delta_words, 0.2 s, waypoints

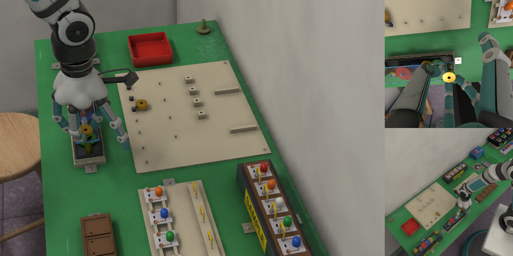R -206 820 924, 0 100 0, -72 0 -69, 24, tips 0 -19 147, 90 -29 145, 12 16 146, -12 17 147, -89 -29 145. Base. Camera 904, 1 66 75, 100 -1 0

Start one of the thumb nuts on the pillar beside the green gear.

R down 1 tipaway 0 close 1t500500499i500500500m500501500r500500499l499499500 B500500500
